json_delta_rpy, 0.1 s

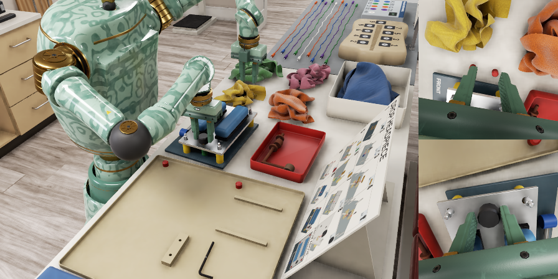R 413 -54 80, 1 -1 -100, -100 0 -1, 36. L 434 257 130, -1 1 -100, 100 -6 -1, 34. Base. Camera 881 -894 737, -39 72 -57, 90 44 -6

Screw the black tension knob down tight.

{"right": {"position": {"x": 0.4, "y": 0.9, "z": 4.0}, "rotation": {"roll": -0.4, "pitch": 0.2, "yaw": 9.5}}}
